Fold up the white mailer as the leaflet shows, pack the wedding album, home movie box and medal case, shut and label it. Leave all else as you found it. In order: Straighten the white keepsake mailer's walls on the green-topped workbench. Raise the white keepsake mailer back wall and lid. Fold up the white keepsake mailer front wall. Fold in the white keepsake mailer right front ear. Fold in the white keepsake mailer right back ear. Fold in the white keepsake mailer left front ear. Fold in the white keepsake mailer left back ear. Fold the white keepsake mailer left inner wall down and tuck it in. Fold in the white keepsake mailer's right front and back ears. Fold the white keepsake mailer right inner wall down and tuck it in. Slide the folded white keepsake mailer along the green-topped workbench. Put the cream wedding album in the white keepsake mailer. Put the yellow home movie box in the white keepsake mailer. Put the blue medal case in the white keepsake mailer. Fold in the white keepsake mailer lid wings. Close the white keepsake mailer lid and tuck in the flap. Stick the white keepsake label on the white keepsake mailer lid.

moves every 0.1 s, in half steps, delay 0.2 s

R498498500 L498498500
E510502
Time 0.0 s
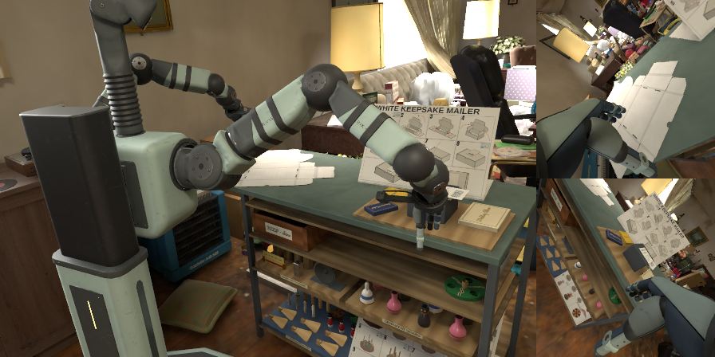C520 R574612446500600500544500590080t513490603i518589604m503590605r489590602e522526447 L474589599500600500455500411081t513510603i518411604m503411605r489410602e401517551

L496500499 E534506
E568511
E600517
E623520
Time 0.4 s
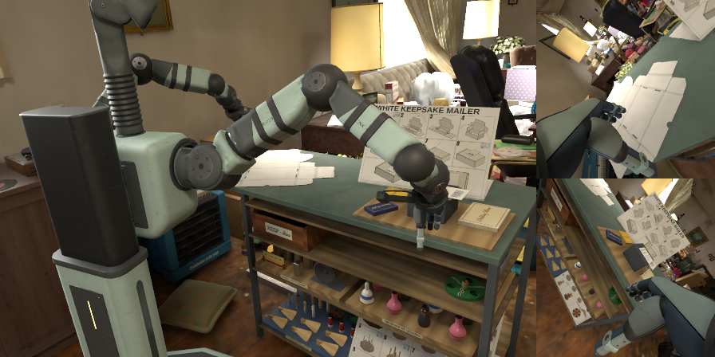C520 R574612447500600500544500590080t513490603i518589604m503590605r489590602e522526447 L474589599500600500455499411081t513510603i518411604m503411605r489410602e402517551

E631522
E622520
E597516
E562510
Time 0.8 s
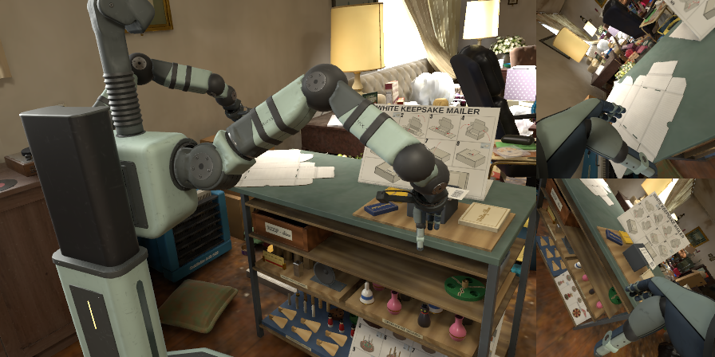C520 R574612447500600500544500590080t513490603i518589604m503590605r489590602e522526447 L474589599500600500455500411081t513510603i518411604m503411605r489410602e401517552

hold
hold
hold
hold
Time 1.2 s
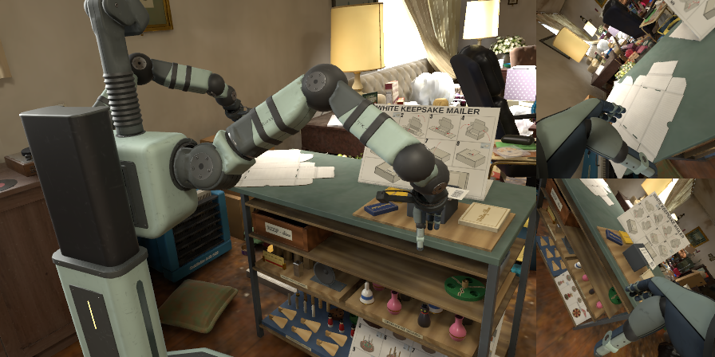C520 R574612447500600500544500590080t513490603i518589604m503590605r489590602e522526447 L474589599500600500455500411081t513510603i518411604m503411605r489410602e401517552

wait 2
L497498499
R497492499e502496499 L497492499e503496501
R497478499e502482499 L497480499e503482501
R497464499e502468499 L497464499e504468500
R497452499e500458500 L497452499e504458498
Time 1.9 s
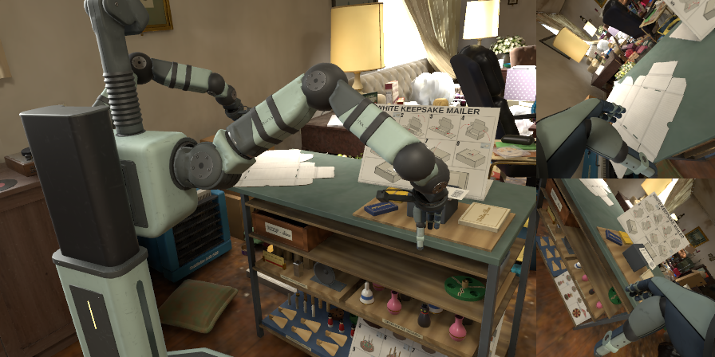C520 R574611447500600500544500590080t513490603i518589604m503590605r489590602e522526447 L474588599500600500455499411081t513510603i518411604m503411605r489410602e401516552

R497444499e498452501 L497444499e503454496
R497442499e497452499 L497444499e503454496
R497450499e500458500 L497452499e502458499
R497456499e502460499 L497458499e503460501
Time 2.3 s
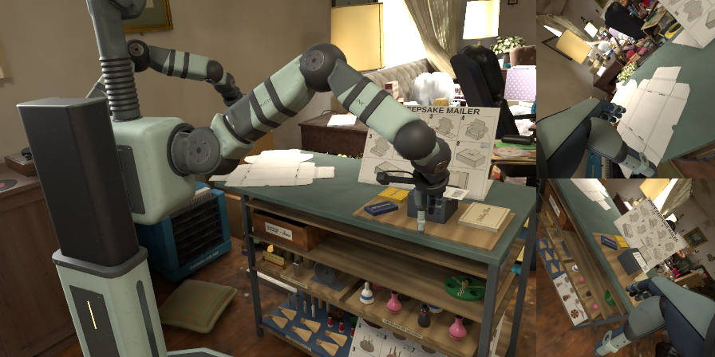C520 R574600447500600500544500590080t513490603i518589604m503590605r489590602e522517447 L474577599500600500455500411081t513510603i518411604m503411605r489410602e401508551

R497456499e502460499 L497456499e502458499
R497458499e502460499 L497456499e502458499
R497456499e502460499 L496456497e502458499
R496456500e502460499 L496458497e503460501
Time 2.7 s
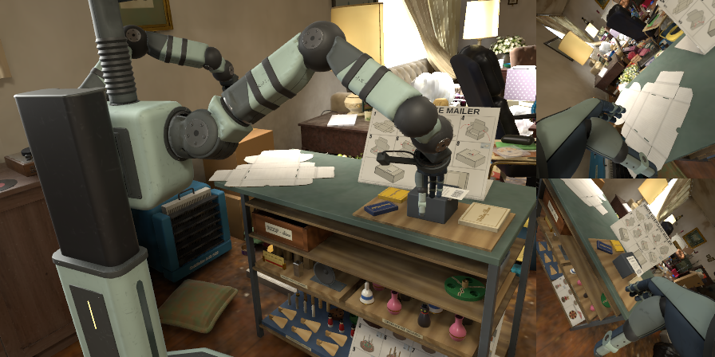C520 R574590447500600500544500590080t513490603i518589604m503590605r489590602e521507447 L474568599500600500455500411081t513510603i518411604m503411605r489410602e401498551

R496458500e502460499 L496458500e503462501
R497464499e504464498 L496464500e505464502
R497476499e505476497 L497478499e505474502
hold
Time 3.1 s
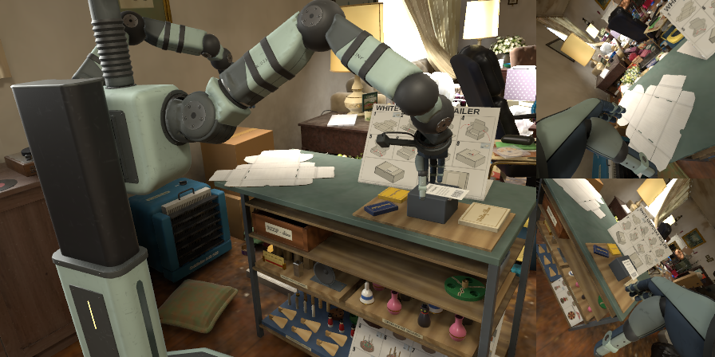C520 R574582447500600500544500590080t513490603i518589604m503590605r489590602e522498448 L474559599500600500455500411081t513510603i518411604m503411605r489410602e401489551

hold
hold
R497496499
hold
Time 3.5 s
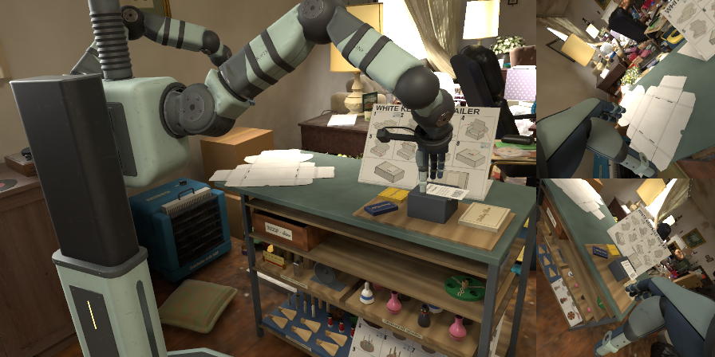C520 R574580447500600500544500590080t513490603i518589604m503590605r489590602e522495447 L474558599500600500455499411081t513510603i518411604m503411605r489410602e402485552

L481504498500496500500
L447526493497490499500
L416544488497484499500
L402550486496480500500
L402550486496480500500
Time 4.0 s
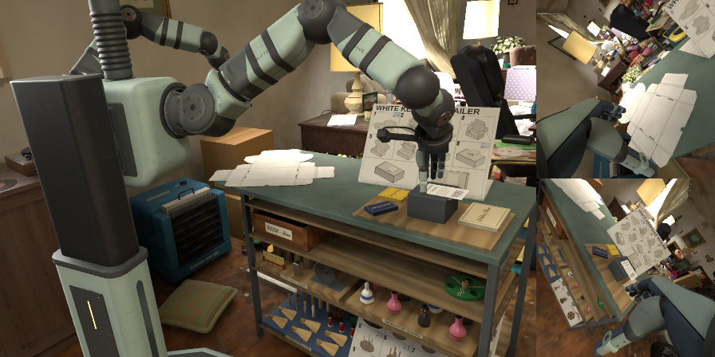C520 R574580446500600500544500590080t513490603i518589604m503590605r489590602e522495447 L470560598500600499458499409081t513510603i518411604m503411605r489410602e399484553

L403550486496480502500
L403550486496480502500
L404550487496480500500
L403552486496482500500
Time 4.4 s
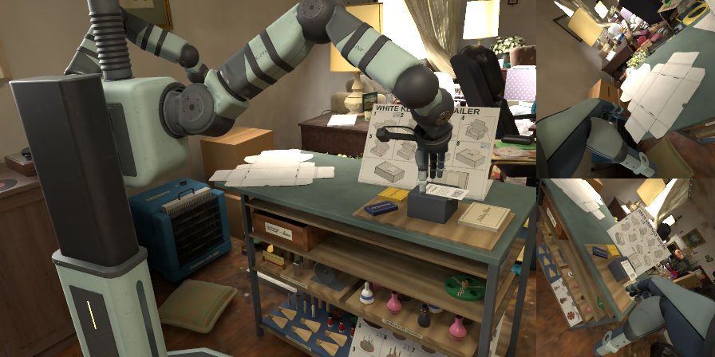C520 R574580447500600500544500590080t513490603i518589604m503590605r489590602e522495447 L449571595500600496472496404081t513510603i518411604m503411605r489410602e388483557

L402552486496480502500
L403552488496480502500
L404552487496480500500
L405550485494482501500e459524529
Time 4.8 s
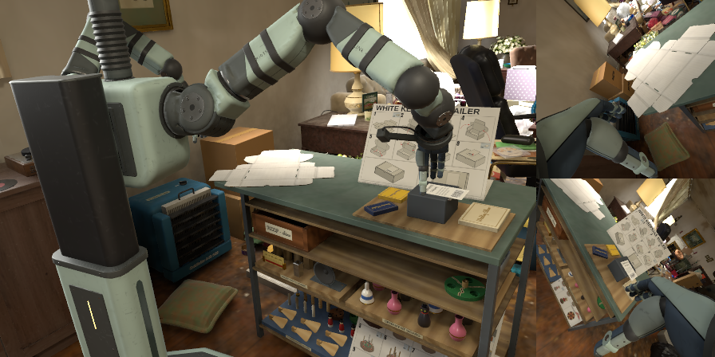C520 R574580447500600500544500590080t513490603i518589604m503590605r489590602e522495447 L429583593500600493486494401081t513510603i518411604m503411605r489410602e379484561

L405550485496482500500
L404552487496480502500
L403552488496480502500
L419542489496484502500
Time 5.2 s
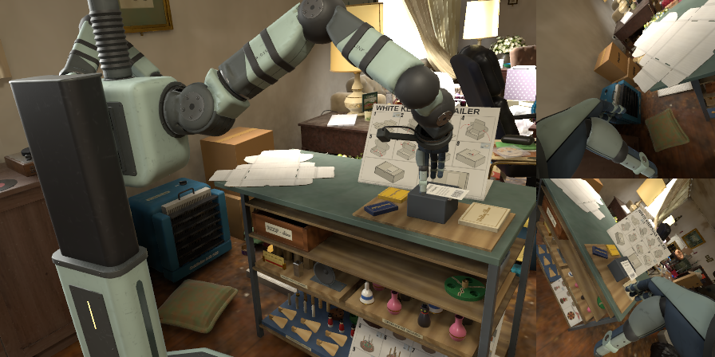C520 R574580446500600500544500590080t513490603i518589604m503590605r489590602e522495447 L409594590501600490500490400081t513510603i518411604m503411605r489410602e370488567

L453524492498490501500
hold
L497498499500500500500
L499498498
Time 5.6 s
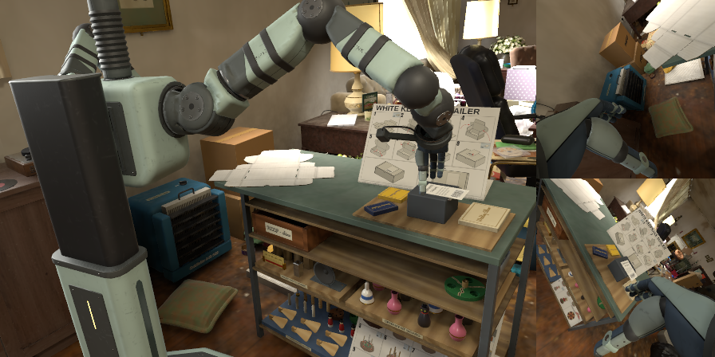C520 R574580447500600500544500590080t513490603i518589604m503590605r489590602e522495447 L393603588502599488512488401081t513510603i518411604m503411605r489410602e363493571

hold
hold
hold
L496498500
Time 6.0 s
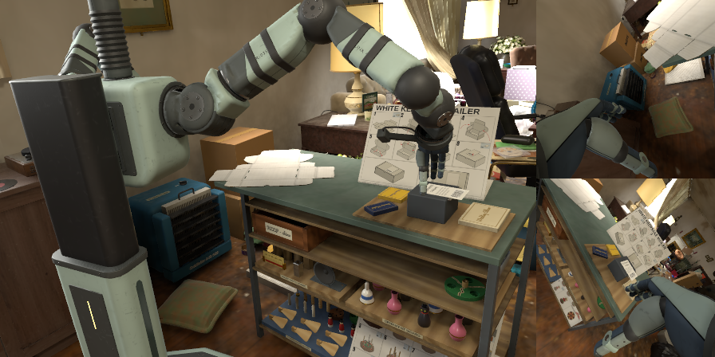C520 R574580446500600500544500590080t513490603i518589604m503590605r489590602e522495447 L393602588502599488512488401081t513510603i518411604m503411605r489410602e363493571

hold
hold
hold
R498498501
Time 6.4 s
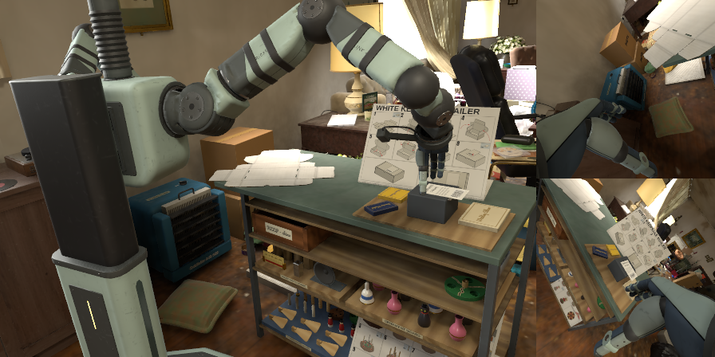C520 R574580447500600500544500590080t513490603i518589604m503590605r489590602e522495447 L393602588502599488512488401081t513510603i518411604m503411605r489410602e362493571

R501498506
R506498513499498498500
R511498521
R513500531498498496500
R518500540497496495500
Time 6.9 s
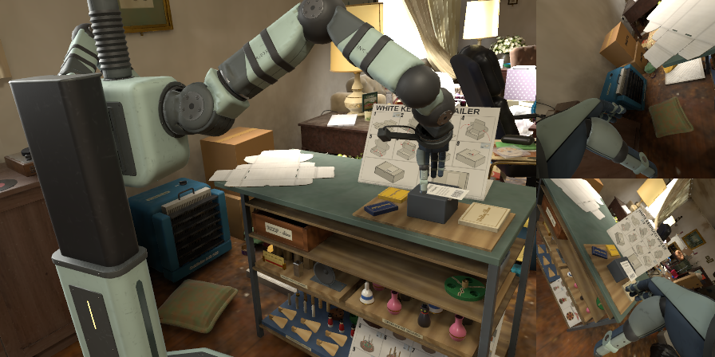C520 R575580448501600500544500590080t513490603i518589604m503590605r489590602e522495448 L392602588502599488512488401081t513510603i518411604m503411605r489410602e362493571

R521500550497496495500e499496521
R521502561498496496500e500496522
R522502572498494496500e501498529 L497500499
R522502581497492495500e503498537
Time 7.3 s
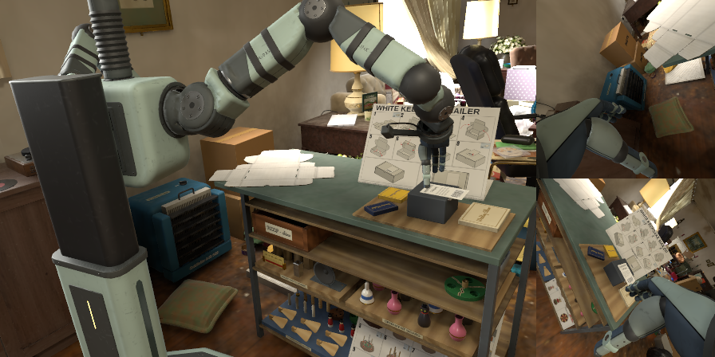C520 R579581456503600498542500591080t513490603i518589604m503590605r489590602e523494452 L393602588502599488512488401081t513510603i518411604m503411605r489410602e362493570

R519506591497492495500e502498539
R514508600497492495500e502500544
R508508610497492495500e501500547
R502508620497490495500e497500548
